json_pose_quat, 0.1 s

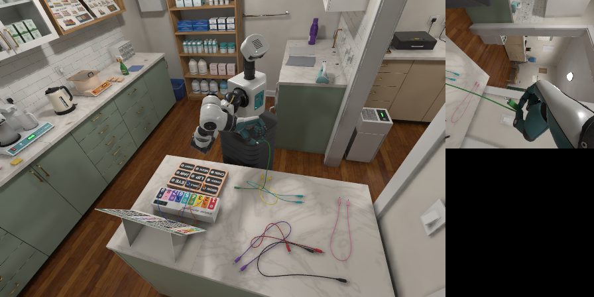R 441 -431 1363, 79 13 -60, -11 99 7, 0, tips 17 38 106, 19 53 108, 6 44 69, -10 41 61, -22 40 56. Base. Camera 799 -919 1898, -57 46 -68, 69 72 -9
{"arm": {"position": [0.441, -0.431, 1.363], "rotation": [0.441, -0.034, 0.895, 0.058], "gripper": 0.000, "thumb": [0.017, 0.038, 0.106], "index": [0.019, 0.053, 0.108], "middle": [0.006, 0.044, 0.069], "ring": [-0.010, 0.041, 0.061], "little": [-0.022, 0.040, 0.056]}, "base": [0.000, 0.000, 0.000]}

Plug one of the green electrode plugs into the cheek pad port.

{"arm": {"position": [0.454, -0.411, 1.418], "rotation": [0.515, -0.034, 0.851, 0.095], "thumb": [0.018, 0.044, 0.103], "index": [0.020, 0.047, 0.104], "little": [-0.021, 0.040, 0.055]}}
